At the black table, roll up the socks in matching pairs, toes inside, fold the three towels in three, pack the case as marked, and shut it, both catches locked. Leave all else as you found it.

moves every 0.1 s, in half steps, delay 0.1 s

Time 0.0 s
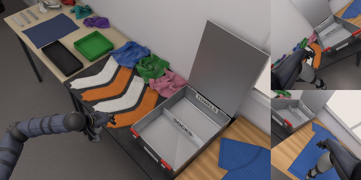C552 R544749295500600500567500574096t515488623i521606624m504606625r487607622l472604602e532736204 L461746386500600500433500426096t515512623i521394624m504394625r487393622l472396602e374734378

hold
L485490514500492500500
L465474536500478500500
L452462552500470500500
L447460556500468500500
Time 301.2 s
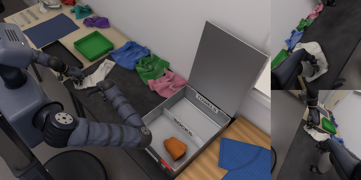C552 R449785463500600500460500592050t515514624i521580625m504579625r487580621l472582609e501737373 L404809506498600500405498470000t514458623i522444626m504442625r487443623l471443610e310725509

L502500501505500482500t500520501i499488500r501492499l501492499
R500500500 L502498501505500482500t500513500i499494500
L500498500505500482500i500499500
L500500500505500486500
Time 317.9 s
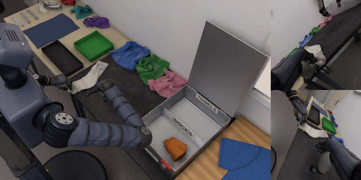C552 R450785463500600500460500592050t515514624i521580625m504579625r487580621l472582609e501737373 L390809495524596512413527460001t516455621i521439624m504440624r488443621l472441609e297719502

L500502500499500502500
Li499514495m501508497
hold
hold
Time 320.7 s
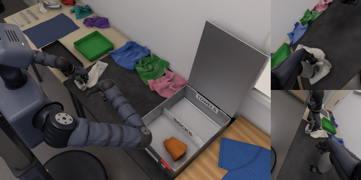C552 R450785463500600500460500592050t515514624i521580625m504579625r487580621l472582609e501737373 L411808506491599495414490451000t516456622i521440625m504442625r488446622l472445609e317736508

L503504502505500493500t500504500i500500499m500496499r500492500l499490501
L503502502505500489500t499517502i500493500m500490500r500488500l500488500
L502502501507500486500t499519502i500491500m500490500r500489500l501493499
L502500501511500481500t499518502r500492500l501493499
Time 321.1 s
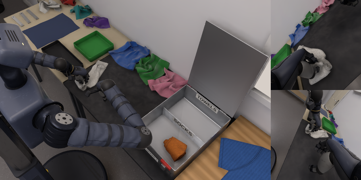C552 R450785463500600500460500592050t515514624i521580625m504579625r487580621l472582609e501737373 L412808506496600498413495450008t515461622i521439625m504438625r488439622l472436610e316737507

L500500500513500478500t500514501m500498500
L498500499515500474500t500511501r500499500
L497498498515500471500
L494500498516500470500t500504501r500503500l500503500
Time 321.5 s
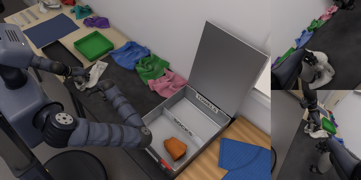C552 R450785463500600500460500592050t515514624i521580625m504579625r487580621l472582609e501737373 L414807507512599507414514451030t515476624i521431625m504431625r488431622l473429609e311737504

L492502497515500471500t501494500i500502500m500501500r500505500l500505500
L495504497510500482500t501487498i500505499m500503499
L498504499t502483496i500507498m500504499
Lt501490498i500505499r500502500l500502500
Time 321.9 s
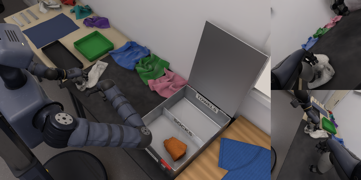C552 R449785463500600500460500592050t515514624i521580625m504579625r487580621l472582609e501737373 L413806507530594517418534454023t515471623i521433625m504432625r488435622l473433609e304739497

Lt500499500i500502500l500502500
L500500500t499504502i500499501r500502500l500503500
Lt499505502m500501501r500502500
Lt499505502r500502500l500502500
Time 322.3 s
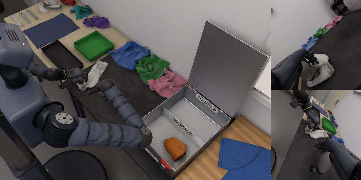C552 R450785463500600500460500592050t515514624i521580625m504579625r487580621l472582609e501737373 L413806507530594517418534454012t516464622i521437624m504435624r488437622l473436609e304739497

Lr500502500l500502500
Lr500502500
Lr500502500
Lt500502501l500501500
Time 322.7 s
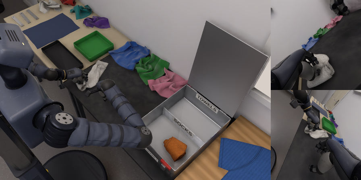C552 R450785463500600500460500592050t515514624i521580625m504579625r487580621l472582609e501737373 L413806507530594517418535454016t515467624i521437625m504436625r488440622l473438609e304739497

L500492500t500503501
L500484500i500500501
L499478502m500501500
L499478502r500501500l500501500
